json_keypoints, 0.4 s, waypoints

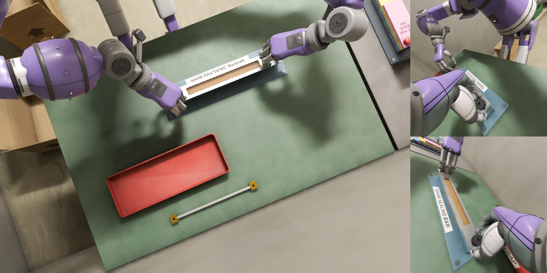R 441 -13 68, 0 0 -100, 79 61 -1, 33, tips 15 23 125, 21 71 125, 4 71 125, -12 71 122. L 440 306 70, 0 0 -100, 30 95 0, 33, tips 15 -23 124, 21 -71 125, 4 -71 125, -12 -72 122. Base. Camera 649 -2 933, -8 4 -100, 38 92 1
{"right": {"points": [441.3, -12.6, 188.3, 419.6, -29.3, 68.5, 461.9, 3.0, 68.2], "thumb": [15.0, 22.7, 124.6], "index": [21.2, 70.6, 125.4], "middle": [4.1, 71.2, 125.1], "ring": [-12.5, 71.3, 121.8]}, "left": {"points": [440.1, 306.0, 190.1, 448.2, 331.1, 70.1, 432.4, 280.8, 70.1], "thumb": [14.8, -22.9, 124.2], "index": [20.8, -70.7, 125.1], "middle": [4.2, -70.7, 125.2], "ring": [-12.4, -71.7, 121.7]}, "base": [0.0, 0.0, 0.000]}

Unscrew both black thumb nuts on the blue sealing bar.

{"right": {"points": [444.0, -12.7, 189.2, 417.8, -5.7, 69.1, 470.3, -19.6, 69.2], "thumb": [15.4, 21.7, 124.6], "index": [21.7, 71.3, 125.4], "middle": [4.1, 71.6, 126.0], "ring": [-12.4, 70.7, 121.8]}, "left": {"points": [440.0, 307.6, 189.7, 465.3, 317.3, 69.8, 415.3, 298.3, 69.7], "thumb": [14.7, -23.1, 124.2], "index": [21.7, -70.7, 125.1], "middle": [4.3, -70.2, 125.1], "ring": [-12.4, -71.8, 121.6]}, "base": [-0.1, 0.2, 0.000]}
